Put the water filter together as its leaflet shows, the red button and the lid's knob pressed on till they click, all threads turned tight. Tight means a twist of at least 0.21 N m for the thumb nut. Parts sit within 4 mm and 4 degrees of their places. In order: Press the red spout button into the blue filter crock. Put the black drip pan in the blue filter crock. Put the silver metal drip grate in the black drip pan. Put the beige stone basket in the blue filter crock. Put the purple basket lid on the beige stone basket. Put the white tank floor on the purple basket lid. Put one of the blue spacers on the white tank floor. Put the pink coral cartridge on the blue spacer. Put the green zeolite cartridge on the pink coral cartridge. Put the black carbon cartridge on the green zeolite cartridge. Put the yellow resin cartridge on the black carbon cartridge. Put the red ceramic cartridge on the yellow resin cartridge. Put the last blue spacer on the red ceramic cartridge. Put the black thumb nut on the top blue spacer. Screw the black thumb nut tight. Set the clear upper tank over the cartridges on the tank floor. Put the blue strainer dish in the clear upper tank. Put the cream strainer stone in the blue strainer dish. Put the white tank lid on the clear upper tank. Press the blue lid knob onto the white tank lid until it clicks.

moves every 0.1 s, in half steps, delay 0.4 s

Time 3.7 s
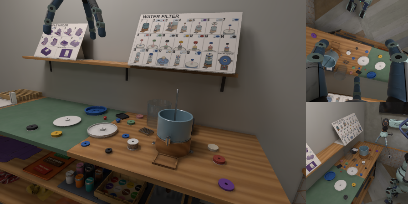C517 R448488377500600501415500553142t500418647i571541647m429541647e440440292

B514535511
B514536512
B514535512
B515535511
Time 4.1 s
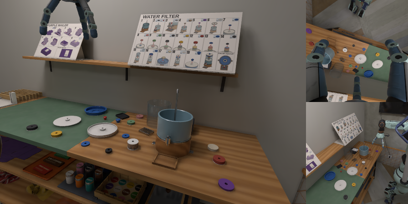C517 R437488389500600501414500551142t500418647i571541647m429541647e432440303

B514532510
B513530510
B511527509
B509523507
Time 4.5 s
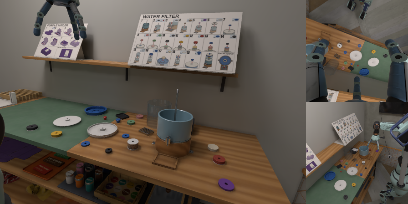C517 R423488403500600501412500548142t500418647i571541647m429541647e421440317

B507518505
B506513504
B504507503
B501503501
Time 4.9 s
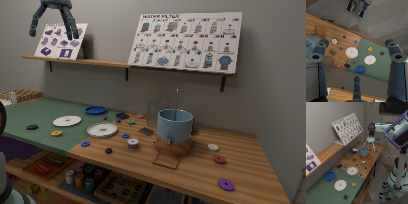C517 R413488413500600501411500545142t500418647i571541647m429541647e413440327

B502504501
B505509503
B509516505
B512522506
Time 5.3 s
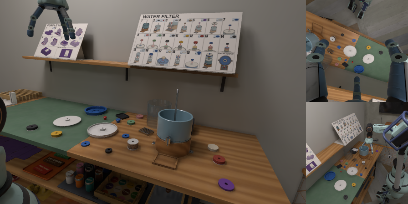C517 R409488417500600501411500545142t500418647i571541647m429541647e410440331

B514526508
B516529509
B517532510
B518534511
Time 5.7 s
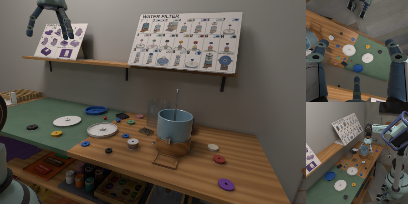C517 R405488422500600501410500544142t500418647i571541647m429541647e406440336

B518535511
B519535511
B519535511
B518533511
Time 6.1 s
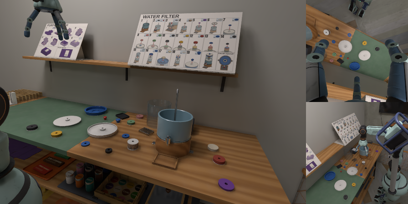C517 R392488435500600501409500541142t500418647i571541647m429541647e397440349

B516530510
B514526508
B512522507
B510517506
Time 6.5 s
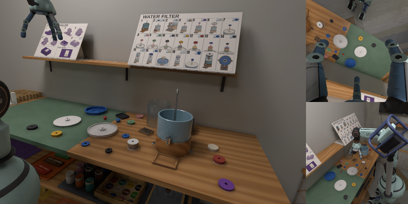C517 R379488448500600501407500538142t500418647i571541647m429541647e386440363

B507512504
B503507502
hold
hold
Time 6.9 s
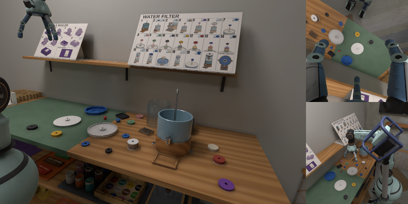C517 R369488457500600501407500535142t500418647i571541647m429541647e379440372

hold
hold
hold
hold
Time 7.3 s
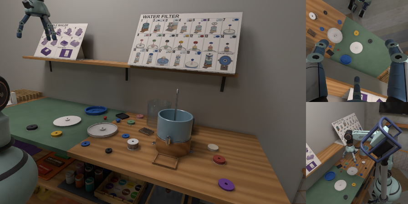C517 R367488458500600501406500535142t500418647i571541647m429541647e377440373

hold
hold
R500508500e500508500
R500524500e501522502
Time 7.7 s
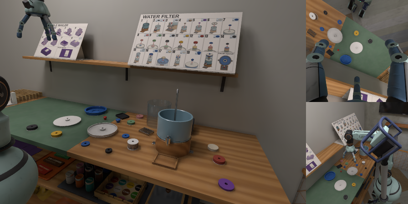C517 R367488458500600501406500535142t500418647i571541647m429541647e377440373

R499536498e501538502
R499544496500500500500e503546501
R499552498e502546499
R501546502e502542499
R501540502e501540502
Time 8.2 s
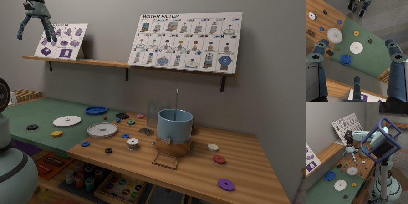C517 R368492459500600500406500535142t500418647i571541647m429541647e377445373

R501534502e501538502
R500536500e501540502
R500538500e502540499
R500540500e502538499
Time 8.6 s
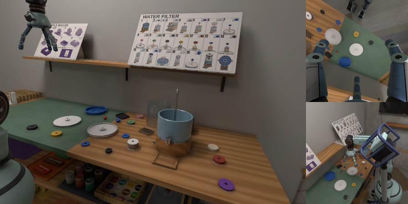C517 R367502458500600500406500535142t500418647i571541647m429541647e378454373

R501538502e502538499
R501534502e503540501
R500522500e503534501
hold
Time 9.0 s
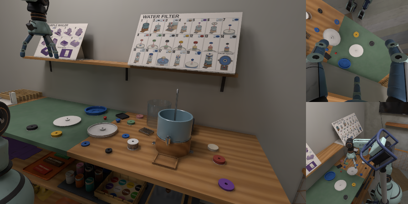C517 R367511458500600501406500535142t500418647i571541647m429541647e378463373

hold
hold
hold
hold
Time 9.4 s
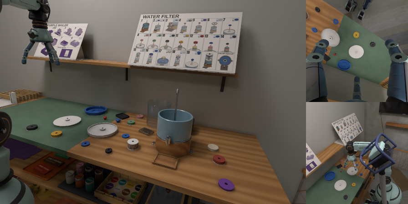C517 R367516458500600501406500535142t500418647i571541647m429541647e378470374

R508502510502500499500t500508500i493496500m507496500
R518508521t500512500i490494500m510494500
R524530528502500499500t500511500i490495500m510495500
R528550533t500508499i491495499m509495499
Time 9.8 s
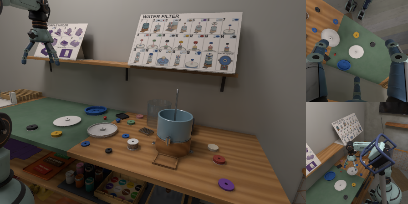C517 R368516458500600501406500535142t500418647i571541647m429541647e378469374

R528560533504500501500t500506500i491495500m509495500
R528562533t500505500i491494500m509494500
R527562531504500499500t500506500i490494500m510494500
R528564533t500507500i490494500m510494500
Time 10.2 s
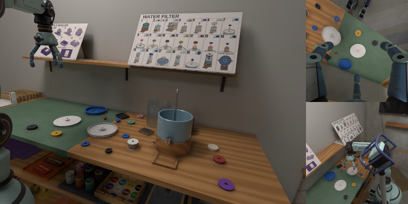C517 R373523464500600502406500535120t500431647i559534647m441534647e378470377

R529562535503502497500t500508500i490494500m510494500
R529562535t500508500i490494500m510494500
R529562535504500499500t500508500i490494500m510494500
R528560533506500498500t500508500i489494500m511494500
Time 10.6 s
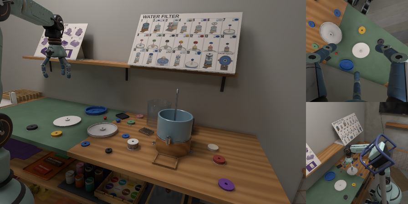C517 R379536472500600504406499535097t500439647i547527647m453527647e377471383

R528560533t500508500i489494500m511494500
R526560533503500497500t500511500i491495500m509495500
R527560535505500496500t500512500i495497500m505497500
R526560533t500512500i497498500m503498500
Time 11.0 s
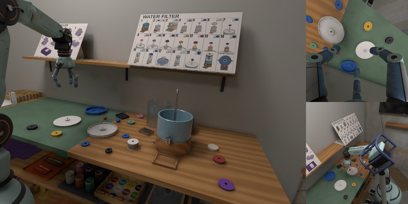C517 R385550480501600506407499536072t500449647i535520647m465520647e378473391

R527560531504500499500t500505500
R528560533506500498500t500508498i487493496m513493496
R529562535506502498500t500505500i499500500m501500500
R528562533506502498500t500509498i492495497m508495497
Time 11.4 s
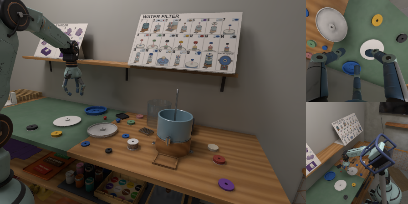C517 R391564487503600508407500536050t500463647i527515647m473515647e380476400

R528560533506500498500t500501501i506503502m494503502
R531560534506500498500i505503501m495503501
R531558536506500498500
R532554540
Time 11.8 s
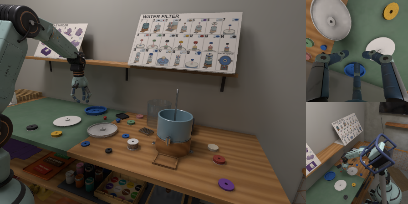C517 R398577495504599511407500536036t500471646i521512646m479512646e382481409

R534550543
R538546548498502501500
R539536552494502502500
R541530558491502503500
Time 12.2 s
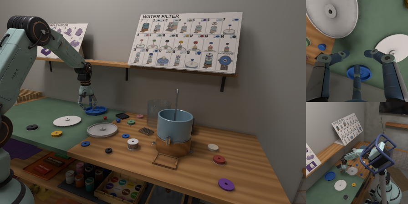C517 R405590503505599514407499536044t500470647i526515647m474515647e386488419

R541524560489502504500
R539524559487502505500
R530528545489502504500
R521534531492500503500
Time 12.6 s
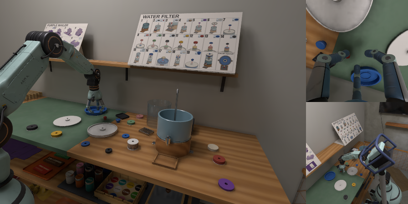C517 R413598514503600509407500537044t500470647i526515647m474515647e391501432

R510522516
hold
R500500500
hold
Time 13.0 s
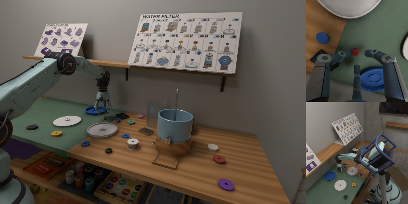C517 R420605524500600500408500538044t500470647i526515647m474515647e396520444

hold
R500516500t500512500i490494500m510494500
R499532498
R501538497t500513500i489494500m511494500
R501530497t500506500i490494500m510494500
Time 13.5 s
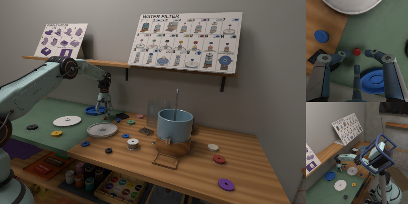C517 R420606525500600500407500538044t500470647i526515647m474515647e396522444

R500518500i498499500m505497500
Rt500507496i491495495m509495495
Rt500520489i476486483m524486483
Rt500529481i465480471m534480470
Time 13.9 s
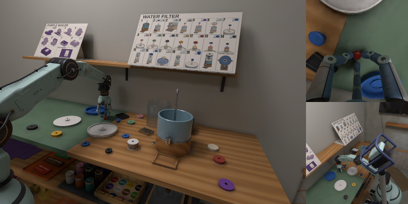C517 R421612525500600500407500538021t500483647i516510647m484510647e396524445

Rt500530480i464480469m535479469
Rt500531478i462479466m537478466
Rt500531478i462478465m537478465
Rt500531478
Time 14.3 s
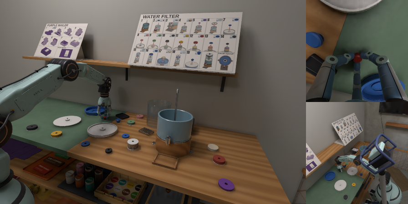C517 R421613525500600501407500538017t500485646i515508646m485509647e396524445

Rm538478464
hold
R499498498498502501500
R504480492500504500500
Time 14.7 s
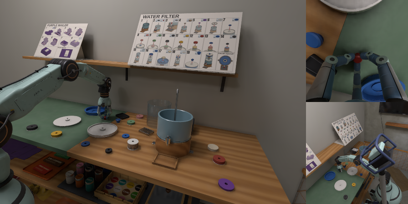C517 R421613525500600500407500538016t500486645i515509646m486509646e396524445

R513462483500508500500
R533454459500520500500
R550460436500530500500
R560466423502536499500
R563474419502538499500
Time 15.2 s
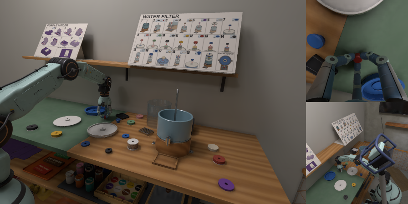C517 R422609523500600500409500541016t500486645i515509646m486509646e397521444

R565476419500540500500
R563478419500538500500
R563478419500538500500
R565478417500538500500
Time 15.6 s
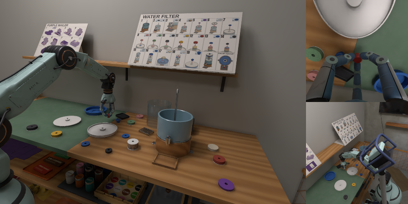C517 R434602507501600502422499563016t500486645i515509646m486509646e401506433

R565478417498538501500
R565476419498536501500
R562476422500534500500
R562476420500536500500
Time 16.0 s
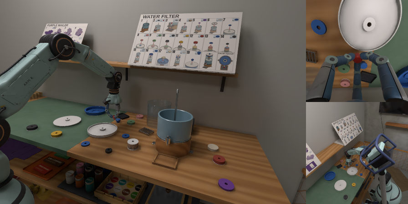C517 R448597489501600503444498583016t500486645i515509646m486509646e405497422

R562474422498534501500t500530479i461478464m537477464
R563472419498534501500
R560476421500532500500
R562476420500532500500
